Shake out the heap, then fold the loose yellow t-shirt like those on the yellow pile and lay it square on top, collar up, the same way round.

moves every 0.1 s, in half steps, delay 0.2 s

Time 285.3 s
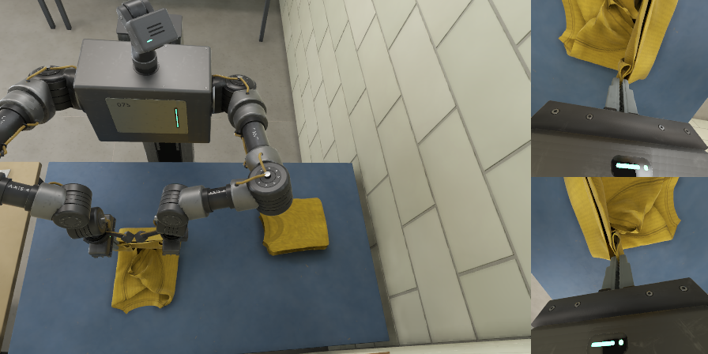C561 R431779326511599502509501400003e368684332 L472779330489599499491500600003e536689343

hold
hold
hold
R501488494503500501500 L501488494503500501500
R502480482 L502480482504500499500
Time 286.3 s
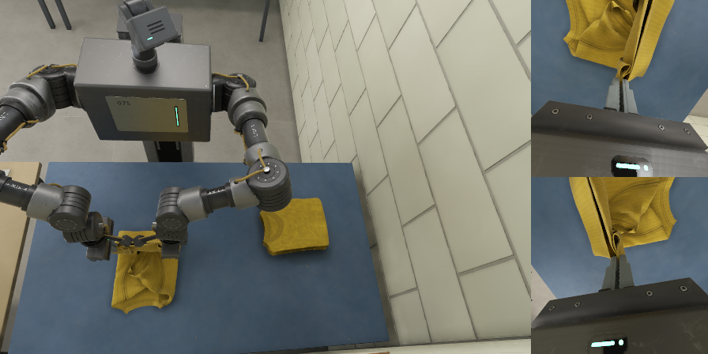C561 R432775323510599505509504400003e369682332 L472775326489599503491496600003e535687344

R502498472507500500500 L501500470507500500500
R503504469508500502500 L501504470507500500500
R503508469508500502500 L501510470508500502500
R503516469508500502500 L503516469508500502500
R503524469508500502500 L502524467509500499500
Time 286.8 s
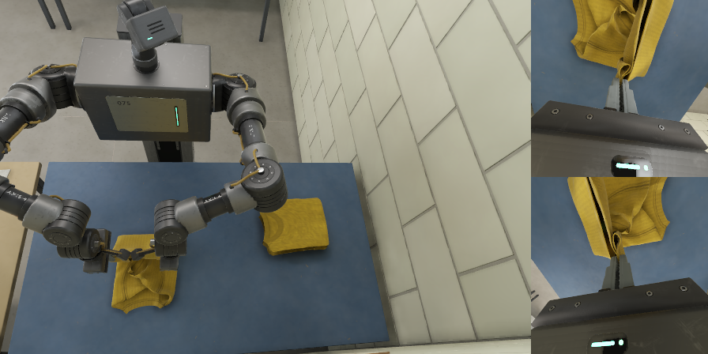C561 R432774315510599511509510401003e372683331 L472774319489599509491490599003e532688343

R502530467509500503500 L502528467509500499500
R500532468508500504500 L500532468509500499500
R502534472507500503500 L502534472509500499500
R502534474507500503500 L502534474507500500500
R501534477506500501500 L501534477507500500500
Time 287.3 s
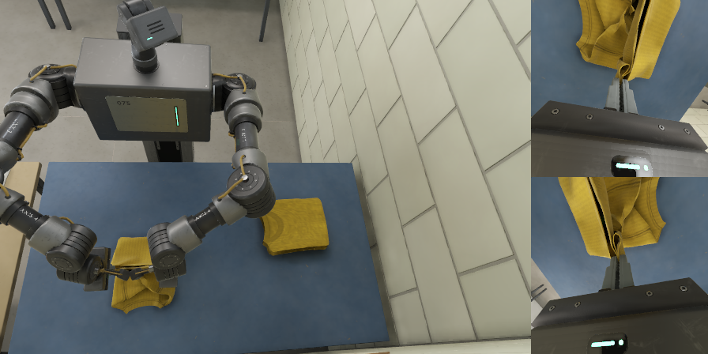C561 R432780307508598519508518402003e380689329 L473780311489598517491482598003e524693340

R501532477506498501500 L501532477
R500532478504500502500 L501534480504500499500
R501534480504500502500 L501534480504500499500
R502536482504500502500 L502536482504500499500
R502536482504500502500 L500536483504500499500
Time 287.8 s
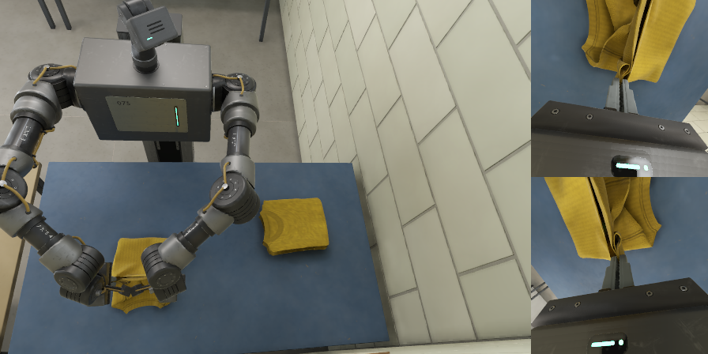C561 R433789301506597524509523403003e388696327 L473789305489597522491477597003e515700338

R501538484503500501500 L500538483
R500540486503500501500 L500540486502502499500
R499542488 L499542488502502499500
R500538490501500502500 L499538488502500499500
R501526494 L500526493
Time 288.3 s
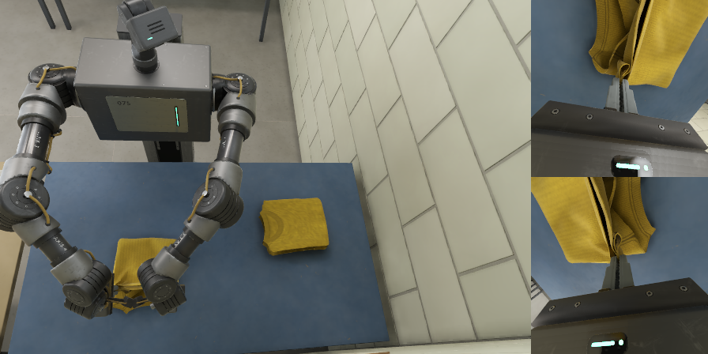C561 R433798297505596527508526404003e396705326 L473798300490596526491474596003e505709338

hold
hold
hold
hold
hold
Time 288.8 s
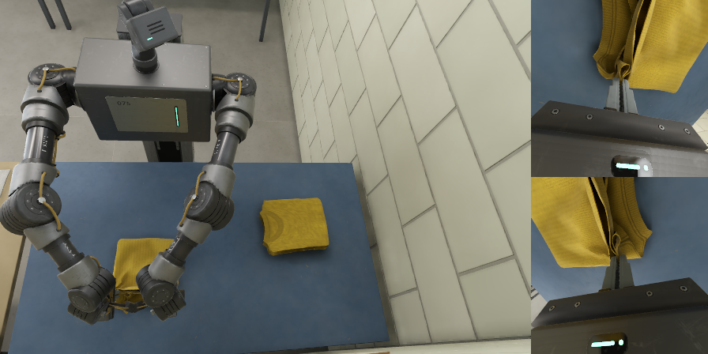C561 R433804295504596528508527404003e399710326 L473804298490596526491473596003e500715338

R500500500502500499500
hold
R501504497500500500500 L501504497
R500510490498500501500 L502510492
R501516487496500501500 L501516487497500499500
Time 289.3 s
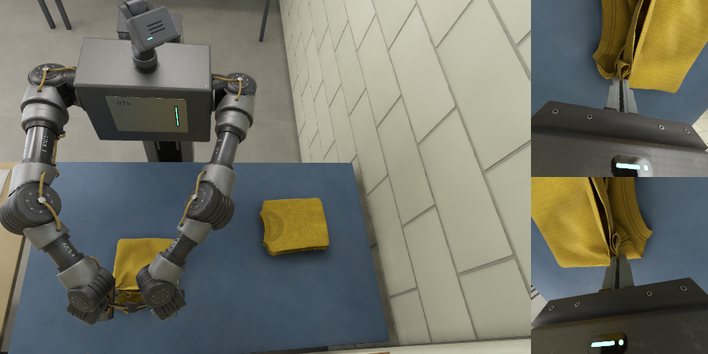C561 R433804295505596528508528404003e399710326 L473804298490596526491473596003e500715338

R501518487494500499500 L501518487494500499500
R498520489494500499500e497524499 L502520489494500499500
R499518491e506526501 L502518492494500499500
R500516493496500501500e503522501 L500516493
R501516494e503512501 L501516494496500498500
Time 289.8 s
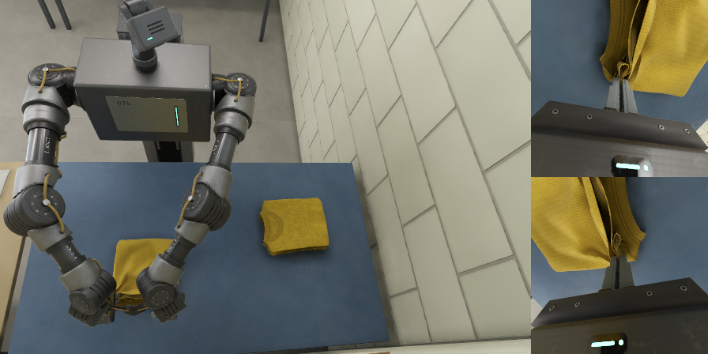C561 R433807292505597525509525403003e400713326 L473807296491597524491475596003e498718338

R499516496497500502500e504508502 L502516496
R499516498497498502500e504510502 L499516498498502497500
R499512498 L499512498
hold
hold
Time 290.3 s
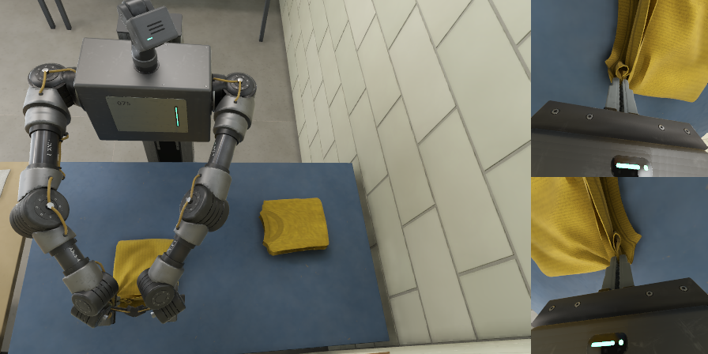C561 R433812291504598522509522403003e401717326 L474812294492597521491478597003e497721339

hold
hold
R501502494493500500515 L502502496494500499515
R502504492488500501527 L502504492487500499527
R500502490487500499500 L500502490487500499500
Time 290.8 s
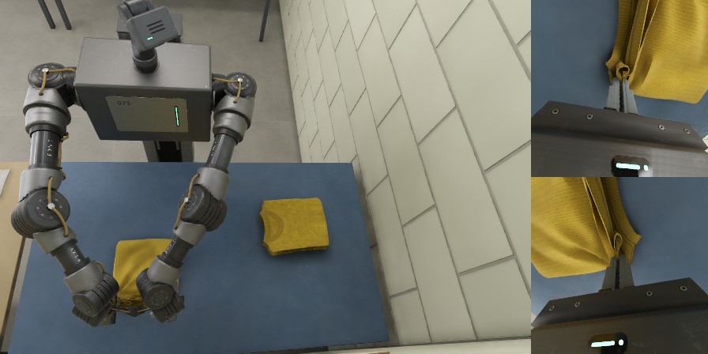C561 R433813291503598521509521403003e401718326 L474813294493598520492479597003e496722339

R502500492489500498530 L500500490487500499517
R502500492489500498500 L502500492490500500500
R502500492492500498507 L500500493493500500506
R501502494494500499500 L498502494494500499500
R499502496 L501502494494500499500
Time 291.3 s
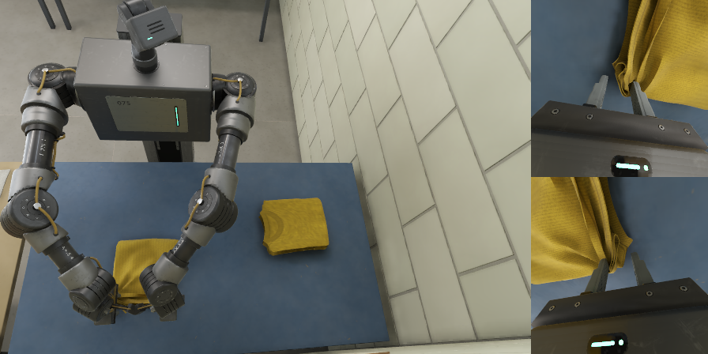C561 R433813288504599511509510401046e396716326 L474813292494599510492489599046e503719338

R501502497497500499500 L502502496
hold
R500502500 L500504500
R500504500500500500503 L500506500500500500503
R500508500503500501500 L500508500503500501500
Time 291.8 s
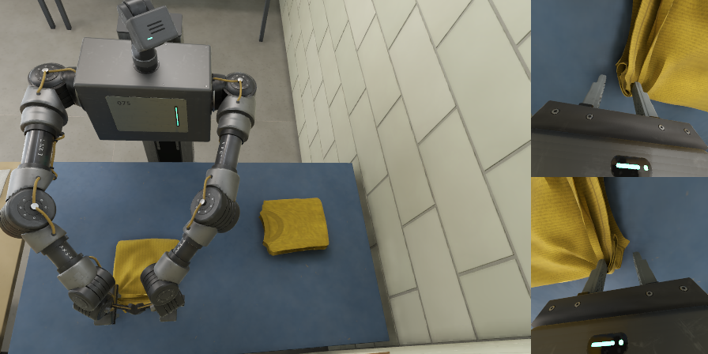C561 R433814287505600508509508401046e395716325 L474814291494600507492492599047e504719338

R500510500507500500500 L500510500506500501500
R500512500508500502500 L501512502508498502500
R500512500508500502500 L498512501510500500500
R500508500506500501500
hold
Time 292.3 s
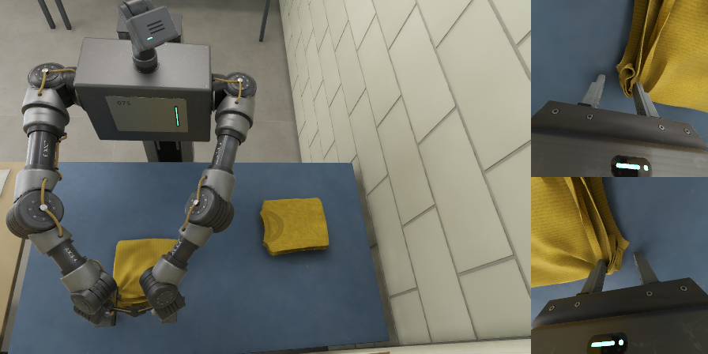C561 R433816287504599513509512401049e398719326 L474816291493599512491488599050e501722338

hold
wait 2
R498506501500500500494 L500506500500500500494
R499506503503500501500 L499506503501500502500
R499506506503500501489 L499506506503500501489
R498506508504500499500 L499504506504500499500
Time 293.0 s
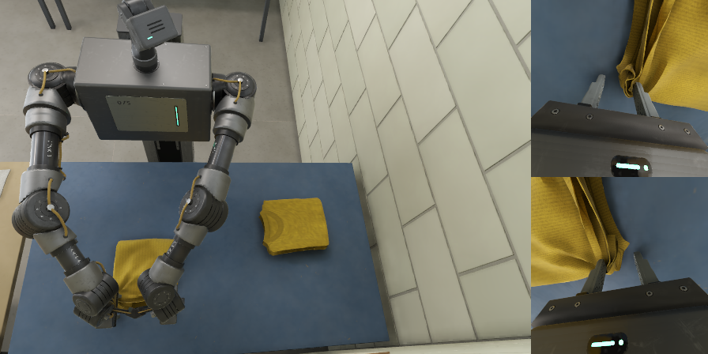C561 R433816287504599514509514401050e401720326 L474816291494599514491486599044e497724339

R499504506504500499494 L499504506504500499494
R499504506506500501500 L499504506504500499500
R499504506504500502494 L501504504504500502495
R500504507506500501500 L499506506506500501500
R499504506506500501494 L501504504506500501495
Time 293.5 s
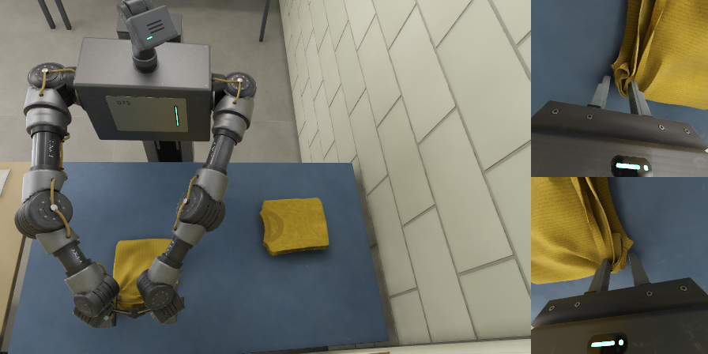C561 R433816288504598518509518402033e402721327 L474816292494598517491482598033e495725339

R498504508506500501500 L497504507507500500500
R497504507506500501495 L499504506506500501493
R499504506506500501500 L500504507504500499500
R499504506504500499494 L502504506503500501494
R500504507503500501500 L500504507
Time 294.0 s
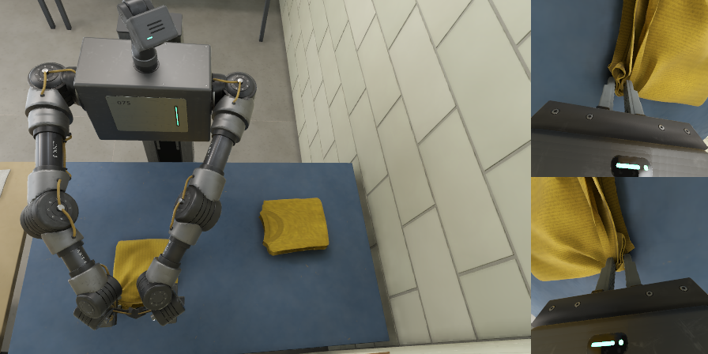C561 R433816290503597523509523403017e405722327 L474816294492597523492477597017e492727340

R499504506 L499504506
hold
R499504503
hold
R498504501500500500494 L501504502502500499494
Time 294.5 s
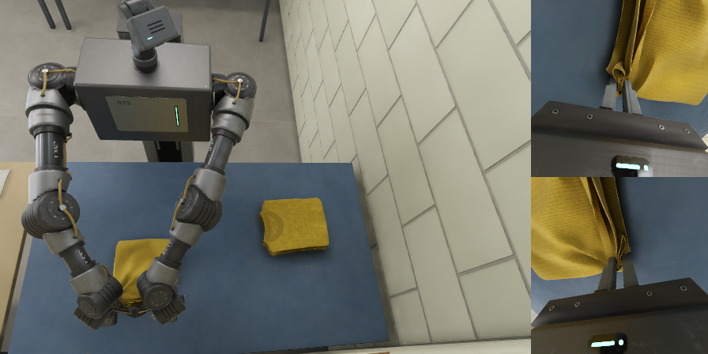C561 R433816291503597525509525403012e405722327 L474816295492597524492476597011e493726340

R498504501500500500494 L501504502502500499494
R498504501500500500495 L500504500500500500494
hold
hold
hold
hold
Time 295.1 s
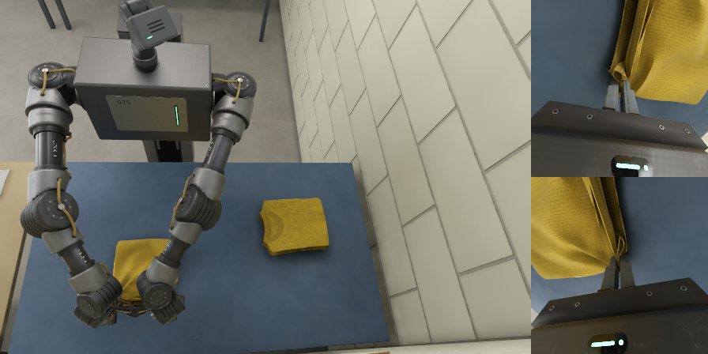C561 R433815292503597525509525403005e405721327 L473815295492597524492476597006e493726340

hold
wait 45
R498498501496500501500 L501500502496500498500
R498488501493500500500 L502488503492500498500
R499480503490500500500 L502480503492500498490
R501474504489500498500 L501472504490500500500
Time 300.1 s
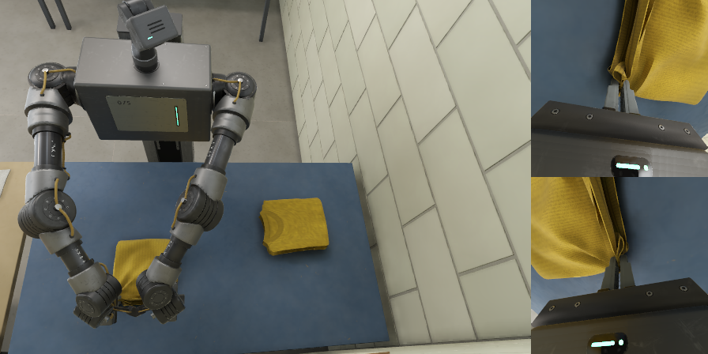C561 R433815292503597523509523403005e404721327 L474815296493597522491477597006e494725340

R501468504489500498500 L499470506490500500500
R497468507491500497500 L499464506490500500500
R498468508492500498500 L498468508490500500500
R500466510492500498500 L500466510490500500500
R501464512492500498500 L499466513491500501500
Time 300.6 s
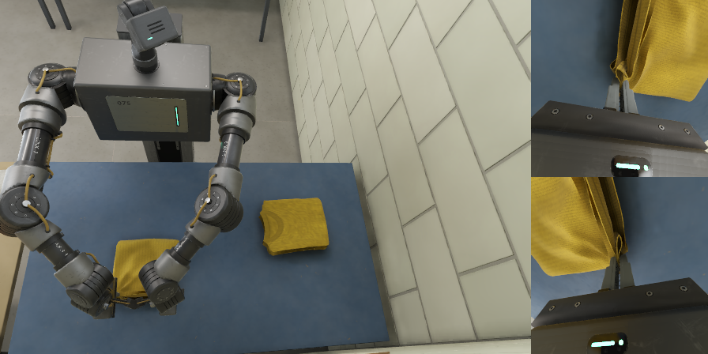C561 R433809293504599515509515402004e393713325 L473809297493599515491485598004e507716337

R499464513491500497500 L499462513491500501500
R497462514491500497500 L497462514491500501500
R497464514491500497500 L499462513491500501500
R498478508 L500476510
hold
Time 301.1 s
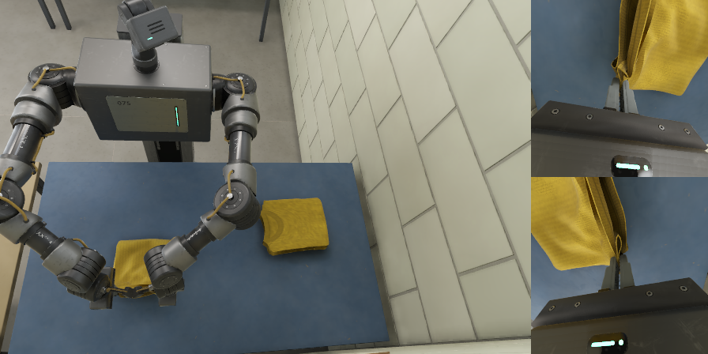C561 R432799296506600506509506401004e383706325 L473799300493600505491494599004e518709337

R500500500 L500500500500500500500
hold
hold
hold
hold
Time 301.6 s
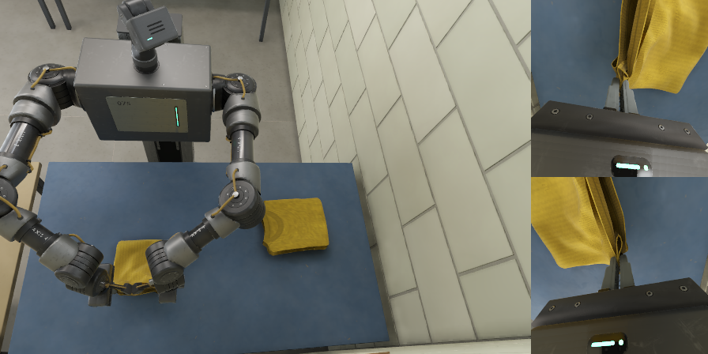C561 R432797297507600505509504401004e380703326 L473797300492600504491496600004e521706338

R501500502 L501502502
hold
R498500501
R498500501
hold
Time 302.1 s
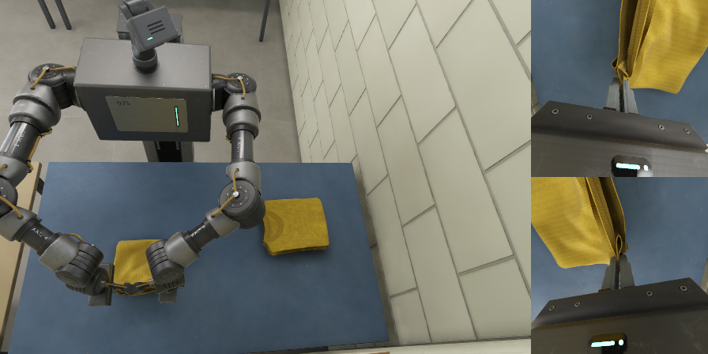C561 R432797297507600505509504401004e380703326 L473797301492600503491496600004e521707338

hold
R501498502498500501500 L498496501
R500484507497500499500 L498484508497500499500
R499468516494500499500 L499468516494500499500e518472505
R497460521494500499500 L499460520493500500500e522464507
R497458524494500499500 L497460524
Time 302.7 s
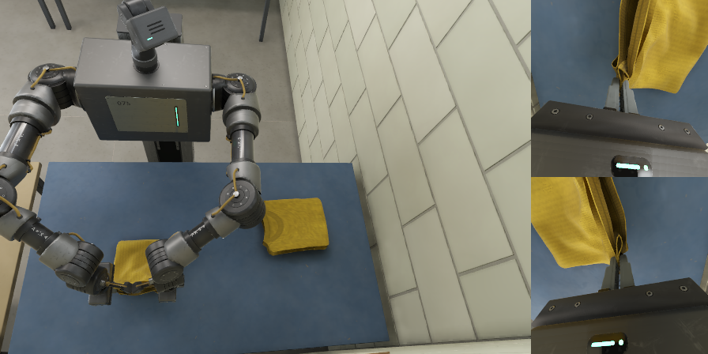C561 R432796297507600504509503400004e380703326 L473796301492600503491496600004e521706338

R496462522494500499500 L499462523496500501500
R497462521494500499500e481468508 L497462521494500499500
R497464521494500499500e484468509 L497464521493500500500
R499464523493500497500 L497464524494500502500
R498466526 L498466526496500501500
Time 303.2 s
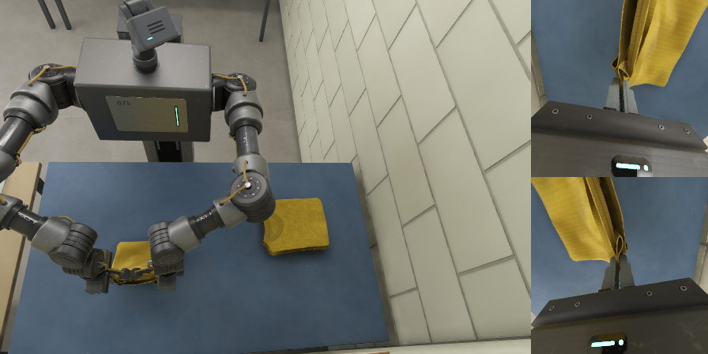C561 R432787302508600499509498400004e374696328 L473787306492600498491501600004e527698339

R497466524496500498500 L500466524496500501500
R498468526494500499500 L498466526494500502500
R498468528493500497500 L498468528494500502500
R498468533493498497500 L497468531494500502500e509462513
R497470534 L498470536494498502500e506454515
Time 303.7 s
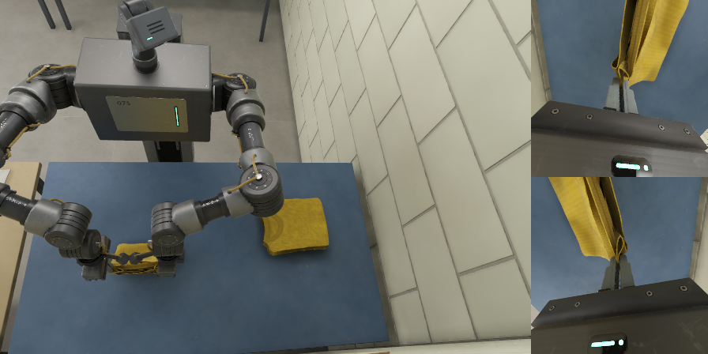C561 R431778308509599494509494401004e369689330 L472778312492599493491507599004e532692342

R497472534496498498500 L497472538496498501500e507460514
R498472533495498496500 L496472537496498501500
R499470530493498497500 L498472533494498502500
R499472527493496497500 L499470530494498502500
R500470522 L501470526494498502500
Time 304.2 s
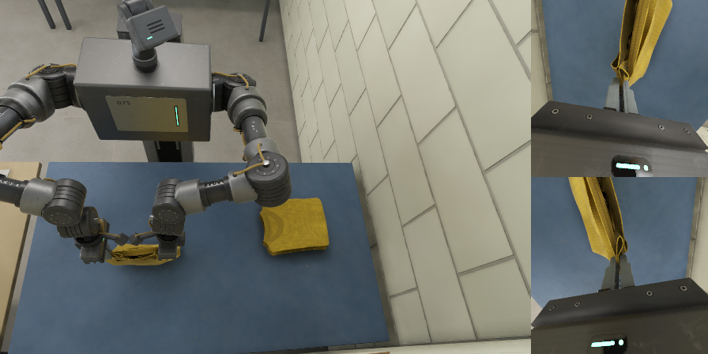C561 R430770317512599489510488401004e364684332 L471770321491599487490512599004e534683345

R501470516496496498500 L500470522493498500500
R501470509496496498500 L502470513493496500500
R503468505493496497500 L502468511494496499500
R504466502493494497500 L504466509496496501500
R506468501493494497500e497474514 L505468511496494501500
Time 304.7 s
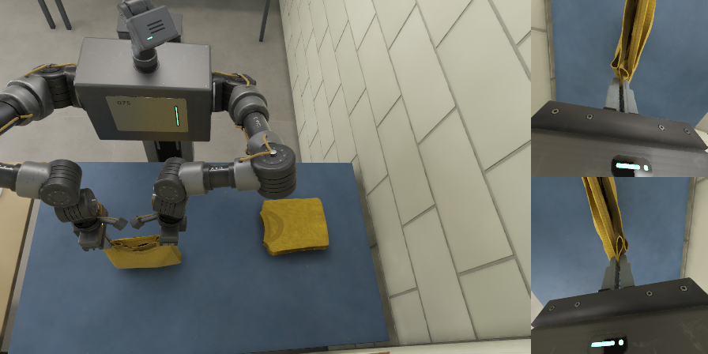C561 R431763322514598485512483402004e362679335 L471763327490598481488517598004e536677348

R509466499494492499500 L507468510493492500500e502468518
R509466499494492499500 L507466510493492500500e497456524
R509466499493490497500 L507466510494492499500e494448531
R509466499493490497500 L505466511494492499500e495454528
R509466496493490497500 L507464510494490499500
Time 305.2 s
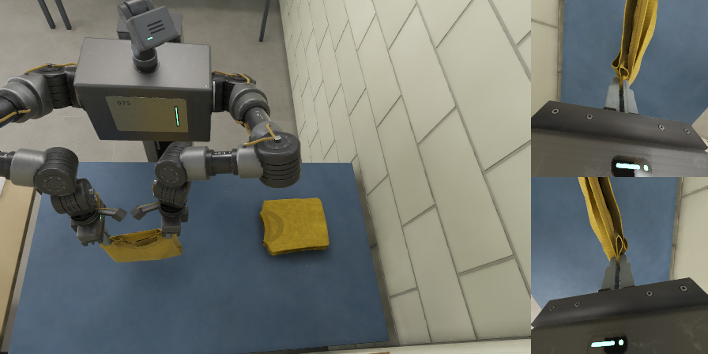C561 R432755322517597481517478404004e361672338 L473755330491597476483522596004e537669352

R511468495496490498500 L506466508494490499500
R509480496 L506480505
hold
hold
hold
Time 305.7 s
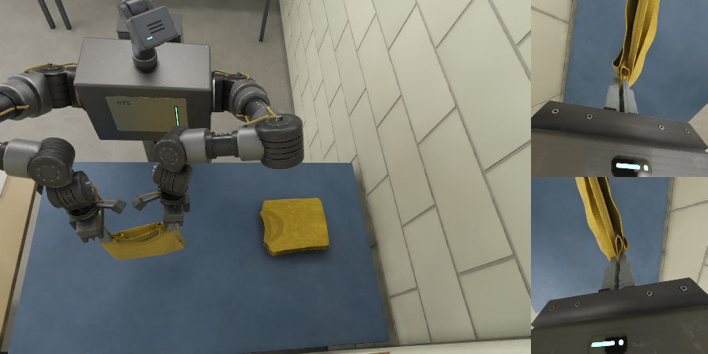C561 R435746321520595478525473407004e361669340 L474746332494595471475527593004e536661358

hold
L500498500498498501500
hold
hold
hold
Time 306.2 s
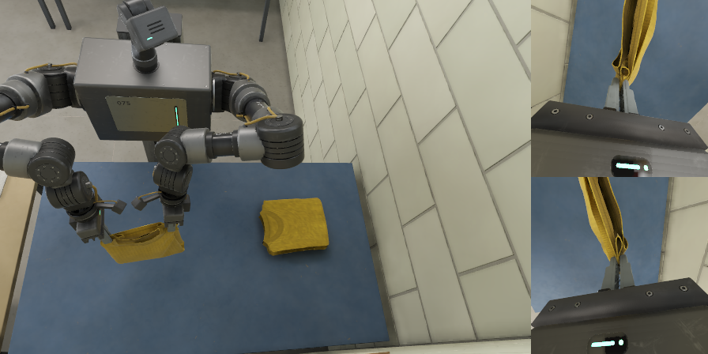C561 R435746321521595478525473407004e361669340 L474746332494595471475527593004e537661358

hold
hold
hold
hold
hold
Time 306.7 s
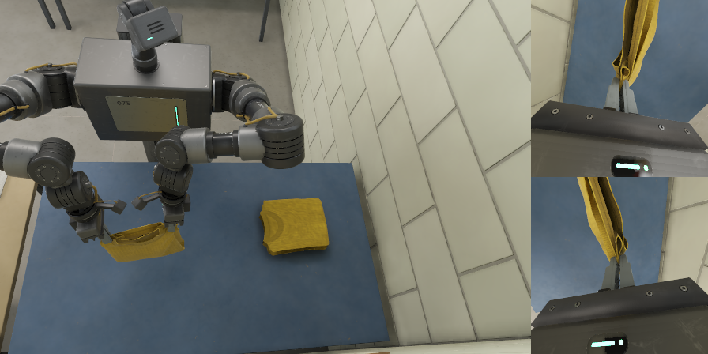C561 R435746321520595478525473407004e361669340 L474746332493595470475527593004e537661358

hold
hold
hold
hold
hold
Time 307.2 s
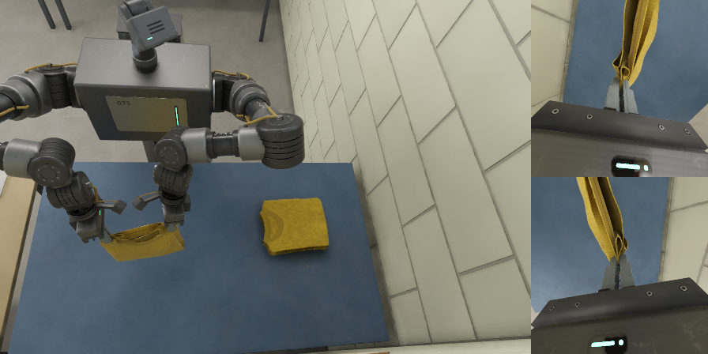C561 R435746321520595478525473407004e361669340 L474746332493595470475527593004e537661358

hold
hold
hold
hold
hold
hold
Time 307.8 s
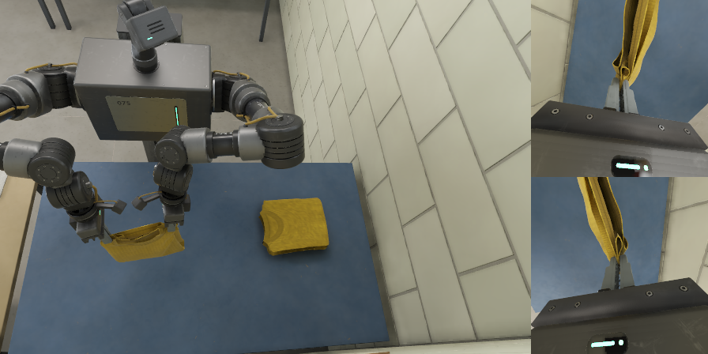C561 R435746321520595478525473407004e361669340 L474746332493595470475527593004e537661358

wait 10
B500500504
B500500513
B500500524
B500500535
R506498501 L506500501 B500500544
B500500553
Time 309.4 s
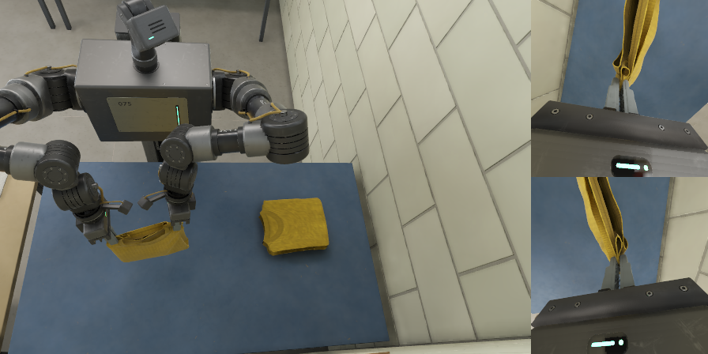C561 R440746321522595479529473408004e364669337 L480746333495595470470527591004e540661361

B500500561
B500500568
R501500502 B500500573
B500500577
L502500503 B500500579
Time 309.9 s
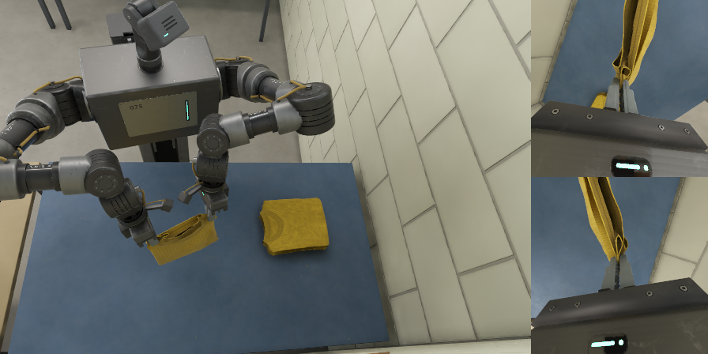C561 R468746322526595484549473417004e388669323 L504746343502595470451527583004e555661382

B500500579
R501498502499498498500 B500500578
B500500576
L497498499 B500500574
R497500499 B500500569
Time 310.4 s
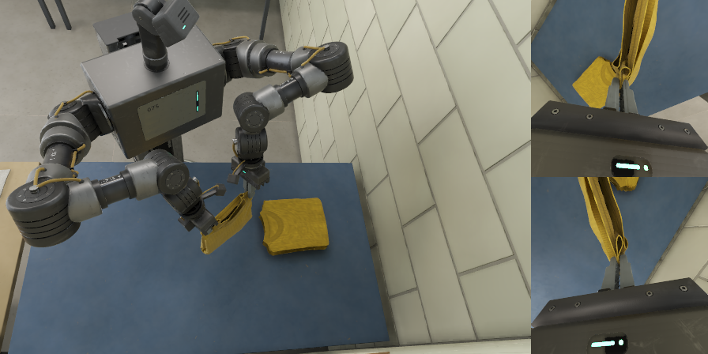C561 R503746334530595493571473436004e426669311 L531746364510595471429527565004e568661416

B500500561
B500500553
B500500545
B500500536
L498500497 B500500525
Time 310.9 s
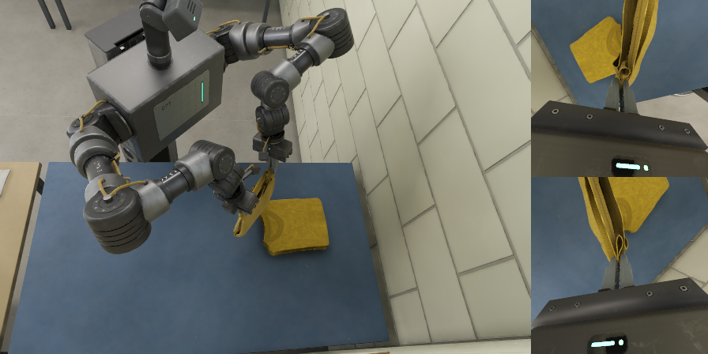C561 R527746350531595500585473454004e459669309 L547746386517595474416527546004e571661447

B500500514
R495500496500502500500 L498500497
hold
R498498497500500500500
R500498500
